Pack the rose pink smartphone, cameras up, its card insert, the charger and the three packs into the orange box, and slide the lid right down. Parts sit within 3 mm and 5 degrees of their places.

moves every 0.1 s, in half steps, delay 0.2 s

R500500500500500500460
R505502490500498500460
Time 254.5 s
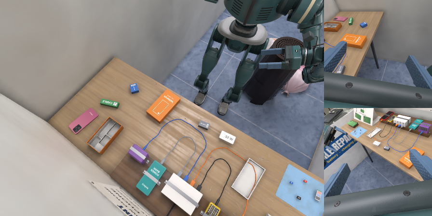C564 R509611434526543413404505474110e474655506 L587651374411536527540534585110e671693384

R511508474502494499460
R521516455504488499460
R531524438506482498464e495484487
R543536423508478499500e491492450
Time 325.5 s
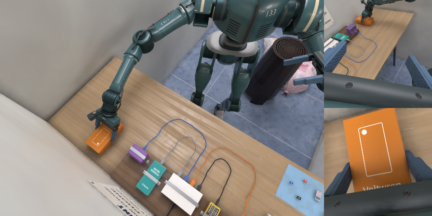C564 R414715315467582453418500557092e466657407 L597634344407536504517534593110e675681364

hold
hold
R500504500500500500509
hold
hold
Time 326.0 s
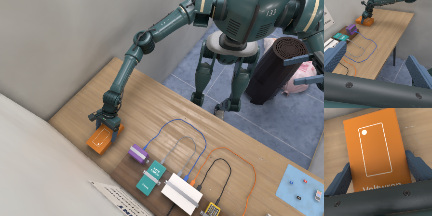C564 R414716315467582453418500557092e466658407 L597634344407536504517534593110e675681364

hold
R500496500
R500484500
R501466502e488476509
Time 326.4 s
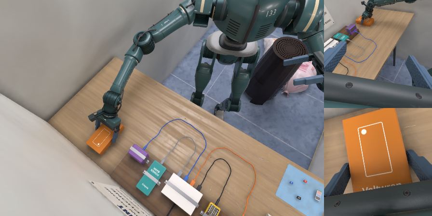C564 R414717315467582453418500557101e466658407 L597634344407536504517534593110e675681364

R505444507
R510428513
R513420521
R516418524
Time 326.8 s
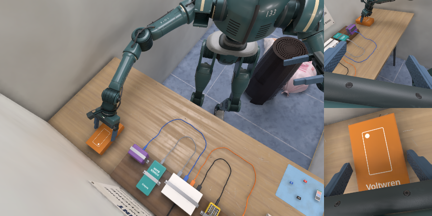C564 R415708316467582453418500558101e462652411 L597634344407536504517534593110e675681364

R515426522
R512436519
R510454513502498499500
R506472509
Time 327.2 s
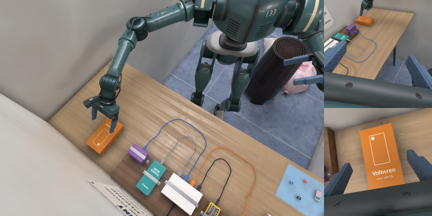C564 R418693320466581453418500558101e459647418 L597634344407536504517534593110e675681364

R503488503
hold
R500500500
hold
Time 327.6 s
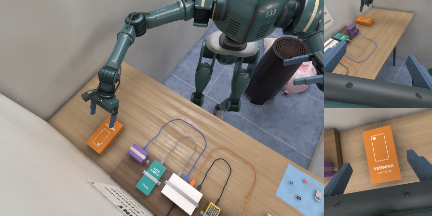C564 R419685323467582453418500557101e458645420 L597634344407536504517534593110e675681364

hold
hold
hold
hold
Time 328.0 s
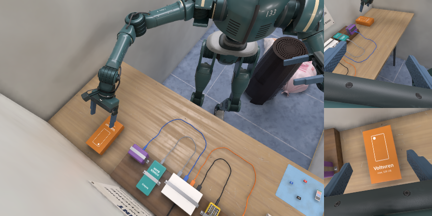C564 R419685323467582453418500557101e458645420 L597634344407536504517534593110e675681364

hold
hold
hold
hold
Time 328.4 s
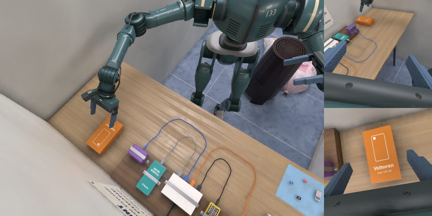C564 R419685323467582453418500557101e458645420 L597634344407536504517534593110e675681364

done
